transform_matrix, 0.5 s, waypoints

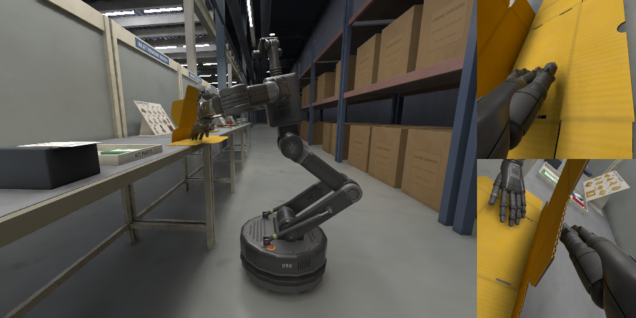R 581 -166 963, 4 17 -99, 16 97 17, 29, tips 54 104 75, 27 143 97, 4 154 102, -17 145 97, -41 124 84. L 440 136 798, 4 -7 -100, -52 85 -8, 30, tips 55 -104 74, 26 -144 97, 4 -155 97, -17 -146 96, -40 -123 85. Base. Camera 137 1257 938, 10 -98 -18, -99 -10 -2
right matrix: -0.986 0.164 0.037 0.581 0.167 0.971 0.168 -0.166 -0.009 0.172 -0.985 0.963; gripper: 0.029; thumb: 0.054 0.104 0.075; index: 0.027 0.143 0.097; middle: 0.004 0.154 0.102; ring: -0.017 0.145 0.097; little: -0.041 0.124 0.084
left matrix: -0.854 -0.518 0.044 0.440 -0.520 0.851 -0.071 0.136 -0.001 -0.084 -0.996 0.798; gripper: 0.030; thumb: 0.055 -0.104 0.074; index: 0.026 -0.144 0.097; middle: 0.004 -0.155 0.097; ring: -0.017 -0.146 0.096; little: -0.040 -0.123 0.085
base: 0.000 0.000 0.000

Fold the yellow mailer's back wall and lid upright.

right matrix: -0.995 0.101 -0.023 0.486 0.102 0.994 -0.048 -0.169 0.018 -0.050 -0.999 0.953; gripper: 0.030; thumb: 0.058 0.103 0.074; index: 0.026 0.143 0.097; ring: -0.018 0.144 0.098
left matrix: -0.855 -0.485 0.184 0.445 -0.519 0.800 -0.301 0.126 -0.001 -0.353 -0.936 0.760; gripper: 0.027; thumb: 0.055 -0.104 0.075; index: 0.028 -0.142 0.098; middle: 0.004 -0.151 0.103; ring: -0.018 -0.144 0.098
